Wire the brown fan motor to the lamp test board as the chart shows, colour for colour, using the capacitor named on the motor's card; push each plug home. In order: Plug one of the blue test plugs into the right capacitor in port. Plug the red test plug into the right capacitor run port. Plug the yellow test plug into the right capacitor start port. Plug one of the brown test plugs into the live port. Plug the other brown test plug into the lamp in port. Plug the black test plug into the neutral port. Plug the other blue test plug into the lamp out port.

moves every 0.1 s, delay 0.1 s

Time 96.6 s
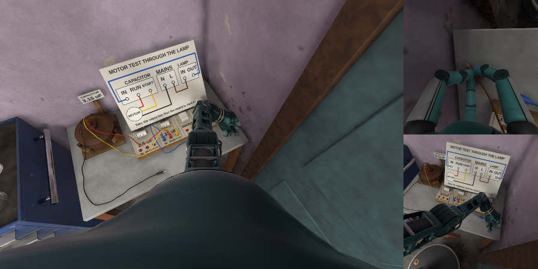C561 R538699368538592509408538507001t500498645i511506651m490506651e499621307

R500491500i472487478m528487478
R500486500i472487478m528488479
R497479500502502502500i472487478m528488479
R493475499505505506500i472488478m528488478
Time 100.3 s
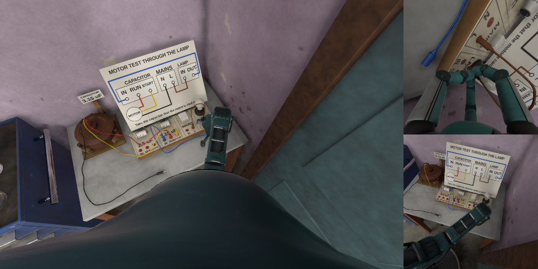C561 R502687374465565568465424554000t500500645i510506650m490506650e505640279

R500504500
R500504500
R500504500
R500504500
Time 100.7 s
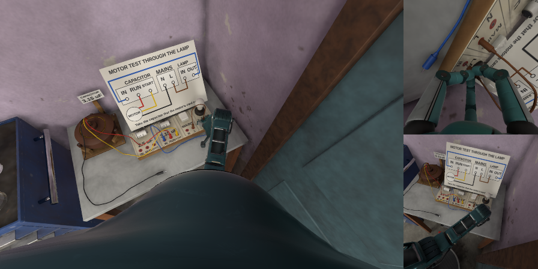C561 R503689373464564568465424554000t500500645i510506650m490506650e506640279

R500505499
hold
hold
hold
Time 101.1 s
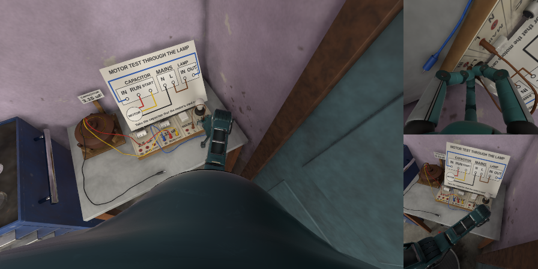C561 R503689374464564568465423554000t500500645i510506650m490506650e506640279

R500506500
R500509500
R500511500
R500512499
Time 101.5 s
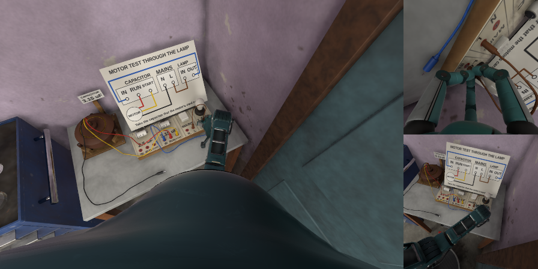C561 R503690374464564568465423553000t500500645i510506650m490506650e506640280

R499513499
R499513499
R500513499
R500513499
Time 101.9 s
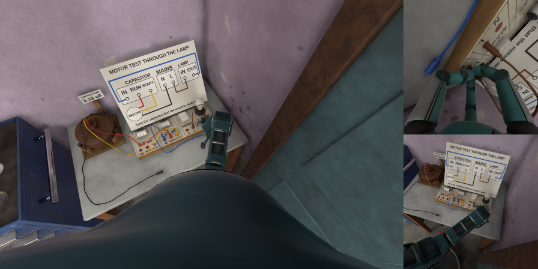C561 R503692374464563569465423553000t500500645i510506650m490506650e506640280

hold
hold
R500507500t500505497i481489487m519489487
R500505500t500502499i493496496m507496496
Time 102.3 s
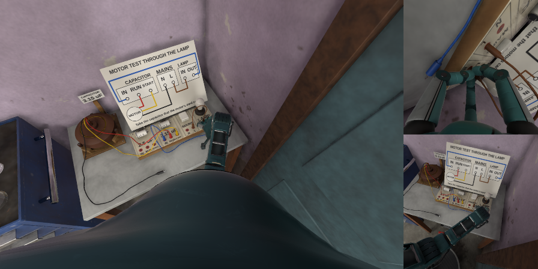C561 R503693374464563569465422552000t500500645i510506650m490506650e506640280

R500504500t500499500i501500500m499500500
R499503501t500499500
R499500502t500498500i502501500m499501500
R499498501
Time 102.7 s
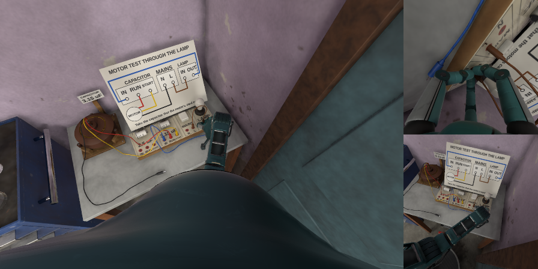C561 R502693373464564568465424554002t500498645i511507650m489506650e506640279

R500497501
R500496500
R503491495m501499500
R506485489
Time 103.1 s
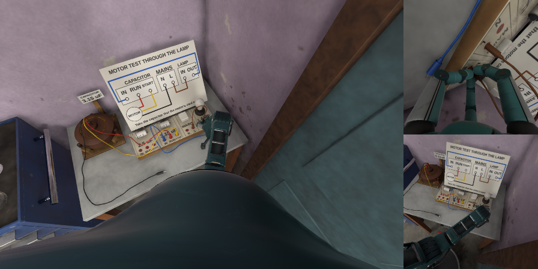C561 R503692373464564568465424554004t500497645i513507651m488507651e506640279

R508474485t500497501m501500500
R507466482500500499500t500490504i503501501m496502501
R499465476498493491500t500483505i507504501m492505501
R487472470496486481500t500485505i507504501m492505501
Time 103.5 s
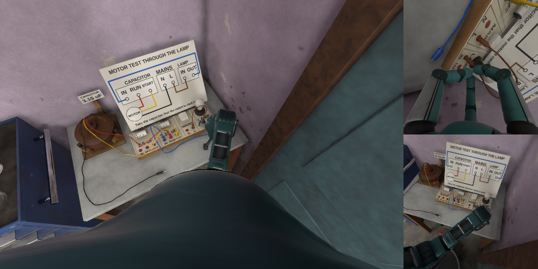C561 R506681367465565568463424554010t500491648i514508651m487507651e506642274

R475486470495480474500t500490503i505503501
R467500472495477470500t500495502m497502501
R463509475494476470500t500497501
R462512475494476470500i501501501
